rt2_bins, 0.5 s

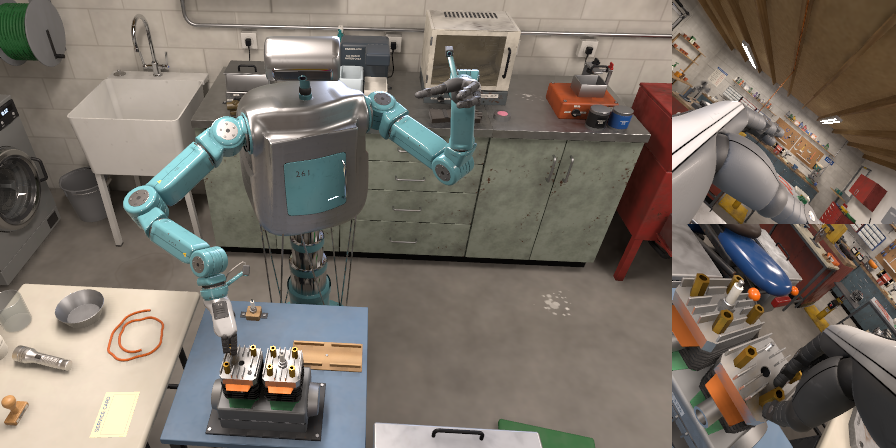R 535 -369 985, 0 1 -100, 100 -8 0, 9, tips 14 30 125, 18 64 126, 7 45 71. L 512 151 1552, 27 -96 5, -92 -28 -27, 96, tips 15 12 123, 21 -106 124, 4 -106 125. Base. Camera 1383 -418 2015, -73 28 -62, 36 93 0

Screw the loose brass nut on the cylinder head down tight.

0 128 128 128 128 128 128 255 130 143 127 129 114 125 128 128 128 128 128 128 128 128 128 0 128 128 128 128 128 128 128 128 128 128 128 128
